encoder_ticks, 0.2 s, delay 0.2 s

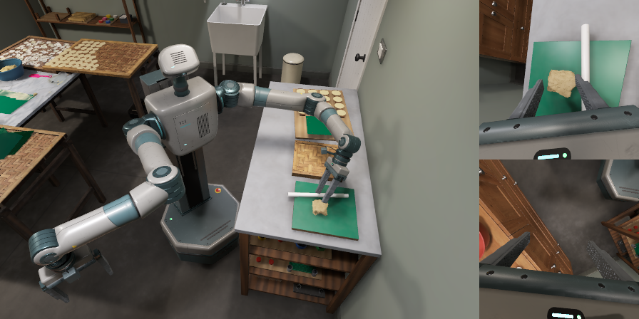R joints 104 4 87 90 76 92 86, 495 -636 1050, 0 0 -100, 0 100 0, 128. L joints 78 53 -73 84 106 -76 81, 686 293 947, 10 -52 -85, -78 48 -39, 71. Torso joints 671. Base. Camera 1063 -441 1971, -55 41 -72, 61 79 -1
3234,2088,3043,3070,2911,3090,3028,128,2932,2651,1223,3004,3257,1183,2974,71,671,0,0,2048

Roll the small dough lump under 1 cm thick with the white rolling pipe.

3236,2088,3042,3070,2909,3092,3028,128,3054,2545,1088,3009,3074,995,3066,44,669,0,0,2048
